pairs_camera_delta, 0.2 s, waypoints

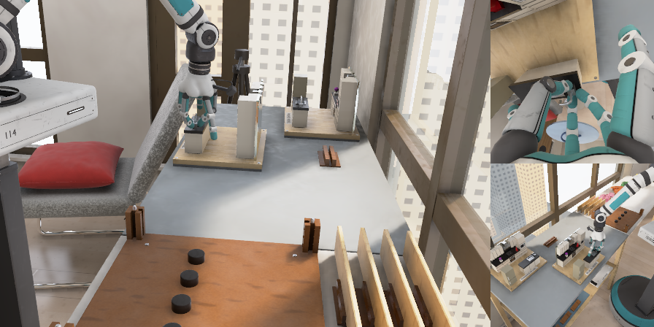R -142 -116 1390, -12 87 47, -95 3 -30, 11, tips 0 -13 146, 98 -32 140, 8 12 146, -8 11 146, -104 -34 137. Base. Camera 518, 4 -93 -37

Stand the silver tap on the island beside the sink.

position x=-1 y=+1 z=+2 rotation rx=-3.9 ry=+1.6 rz=-3.2 grip=-11 thumb thumb_x=+0 thumb_y=+4 thumb_z=-2 index index_x=+0 index_y=+0 index_z=+0 middle middle_x=-1 middle_y=-3 middle_z=-1 ring ring_x=+2 ring_y=-3 ring_z=-2 little little_x=-1 little_y=+0 little_z=+0 | base forward=+0 left=+0 turn_left=+0.0
